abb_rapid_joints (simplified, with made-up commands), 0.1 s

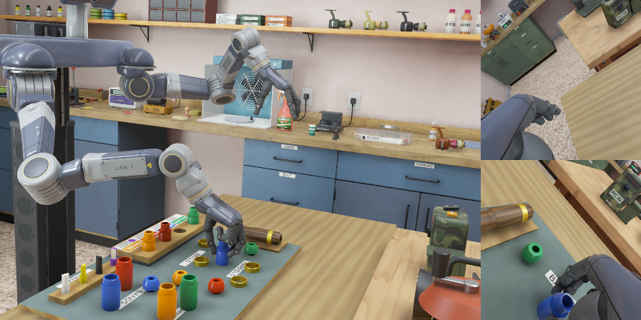R joints 30 58 -61 66 49 -62 -2, 648 -158 47, 0 0 -100, 91 42 0, 23, tips 15 27 124, 24 65 125, 6 64 125, -10 40 62, -21 40 56. L joints 49 91 -56 88 63 -98 40, 560 275 316, -1 0 -100, -99 -17 1, 96, tips 15 12 123, 21 -106 124, 4 -106 125, -13 -107 122, -28 -104 102. Torso joints 542. Base. Camera 1200 -1142 511, -46 86 -22, 88 48 6
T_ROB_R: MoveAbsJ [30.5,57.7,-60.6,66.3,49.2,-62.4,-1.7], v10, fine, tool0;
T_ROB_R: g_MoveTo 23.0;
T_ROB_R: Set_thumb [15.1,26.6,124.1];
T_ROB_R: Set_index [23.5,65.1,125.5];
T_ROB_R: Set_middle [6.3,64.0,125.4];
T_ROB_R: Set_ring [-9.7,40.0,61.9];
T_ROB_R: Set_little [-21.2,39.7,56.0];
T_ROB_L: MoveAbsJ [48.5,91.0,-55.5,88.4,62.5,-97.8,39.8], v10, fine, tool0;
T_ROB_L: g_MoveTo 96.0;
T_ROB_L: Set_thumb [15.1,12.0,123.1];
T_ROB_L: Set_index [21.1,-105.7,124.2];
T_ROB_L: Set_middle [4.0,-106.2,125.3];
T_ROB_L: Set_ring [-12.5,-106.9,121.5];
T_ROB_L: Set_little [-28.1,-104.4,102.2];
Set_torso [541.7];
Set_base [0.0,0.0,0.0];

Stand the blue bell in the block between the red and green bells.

T_ROB_R: MoveAbsJ [31.0,58.3,-60.0,68.1,49.8,-64.1,-1.6], v80, fine, tool0;
T_ROB_R: g_MoveTo 8.5;
T_ROB_R: Set_thumb [17.8,50.3,116.8];
T_ROB_R: Set_index [21.8,53.8,122.3];
T_ROB_R: Set_middle [5.8,51.9,120.6];
T_ROB_R: Set_ring [-9.7,40.0,58.9];
T_ROB_R: Set_little [-20.2,40.7,54.0];
Set_base [-0.1,-0.1,0.0];
